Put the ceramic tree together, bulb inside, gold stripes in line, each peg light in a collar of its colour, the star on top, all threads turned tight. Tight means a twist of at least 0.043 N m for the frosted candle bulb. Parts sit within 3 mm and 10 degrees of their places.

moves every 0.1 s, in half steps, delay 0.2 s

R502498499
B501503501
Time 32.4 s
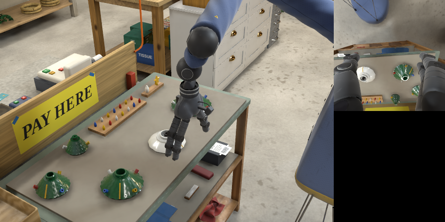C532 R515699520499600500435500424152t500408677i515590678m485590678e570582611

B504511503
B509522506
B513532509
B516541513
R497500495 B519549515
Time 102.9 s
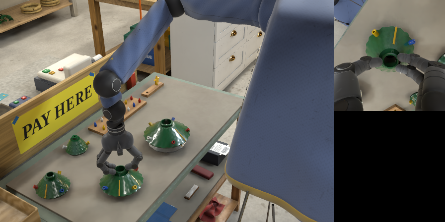C532 R452738535498600500402498482033t500472659i515528660m485527660e506611617

R545450563500470500500e556450557
R555448584500464500500e570442565
R559444588501462499500
R558440590501462499500
R559444588501460499500e594450564
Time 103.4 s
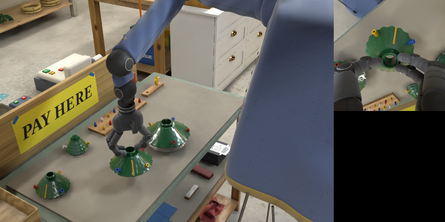C532 R463726552498600500410498457033t500472659i515528660m485527660e522597632

R558446590501458499500e599450559
R559450591501458499500e604456554
R561460592501460499500e611466552
R560462597501460499500e611470546
R560472597501462499500e612478542
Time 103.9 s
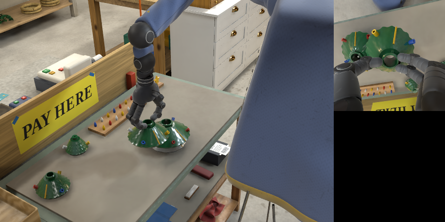C532 R480714577498600500432499426033t500472659i515528660m485527661e550585648

R557486591501466499500e604490534
R545498574501476499500e582500524
R531510552501486499500e553508515
R516524524e521518507
R504528504e503520503
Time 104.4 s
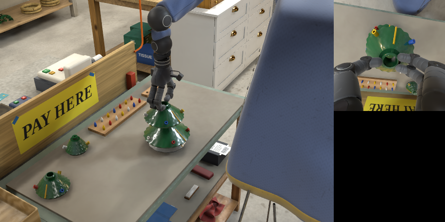C532 R493712600498600500454499411033t500472659i515528660m485527661e574582656

R500518497
hold
R501494496501500501500
hold
hold
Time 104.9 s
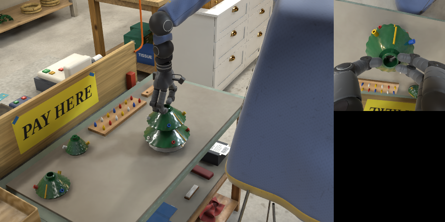C532 R493717601498600501455500411033t500472659i515528660m485527661e574585656

hold
R500500497
R500504497
R501508499
R501510499
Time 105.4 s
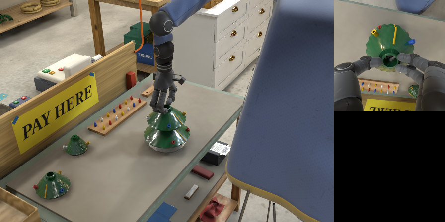C532 R493718601498600501455500411033t500472659i515528660m485527661e574585656

R501512499
R500512497
R500506497
hold
hold
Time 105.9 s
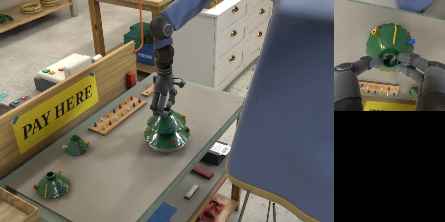C532 R493721601498600501455500411033t500472659i515528660m485527661e573588656

hold
R501494496497500500500
R501496496
hold
R500500497t500513494i500488495m500488495
Rt500505498i500496498m500496498
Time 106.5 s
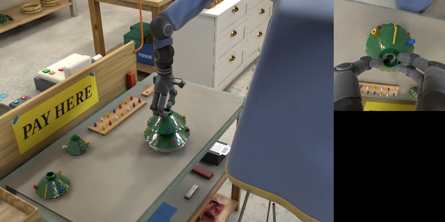C532 R493721601498600499455499411033t500472659i515528661m485527661e574588657

Rt500499500i500501500m500501500
Rt500498500i500502500m500502500
Rt500496500i500503500m500504500
Rt500496500i500504500m500504500
hold
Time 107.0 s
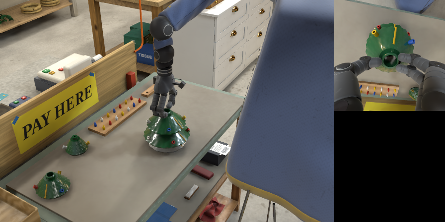C532 R493722601498600499455499411037t500470659i515530661m485529661e574588656

Rt500498500i500501500m500502500
hold
Ri500499499
Rm500500499
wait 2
R503474497
R499454496t500505500i500496500m500496500e508474500
R480452486500504500500t500506500i500495500m500495500
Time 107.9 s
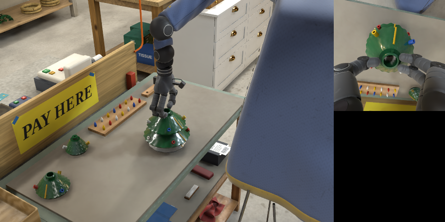C532 R493721601498600499455499411043t500466658i515532660m485532660e574587657

R459466471500512500500i500495500
R433482454500522500500t500501500i500499500m500499500
R413494443500528500500t500506497i500495498m500495498e403504468
R401502435500530500500t500500499i500498500m500498500e388508458
R400506431500530500500t500505498i500494498m500494498e389514454
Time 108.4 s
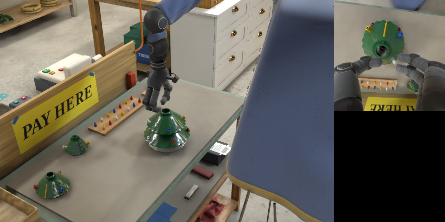C532 R480713592498600499442498418031t500473658i515527659m485527659e560584652

R401510429500530500500t500498502i500501501m500501501e396522452
R403514431500532500500e403528451
R403514434500532503500e406530445
R401516432500532503500e410530443
R400518431500534503500e408534434
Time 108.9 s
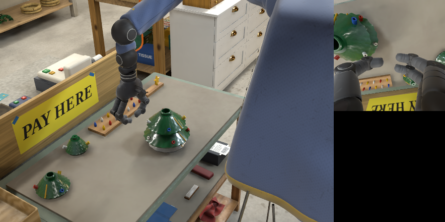C532 R455716576499600499423499436029t500473658i515525660m485525660e531588638

R400520431500534500500e411540431
R400518431499534501500e418540429
R400514434500532503500
R403520434500532503500
R401516432500532503500e424534415
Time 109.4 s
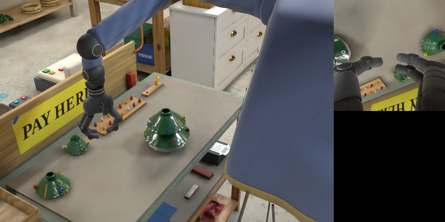C532 R428721558499600499407499464030t500473659i515526660m485526660e507597618

R400516431501530501500e424532404
R399514432501530501500e432532401
R401516432500528503500e436536399
R407516438501526504500e439532396
R428526450503518503500
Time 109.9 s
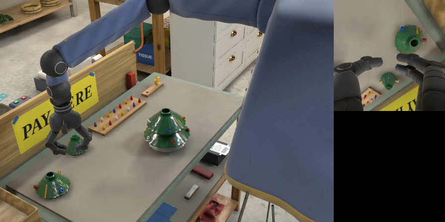C532 R401726541499600499400499492030t500473659i515526660m485526660e487605592

R449528467501510504500
R476528485
R496528496
R501516501
hold
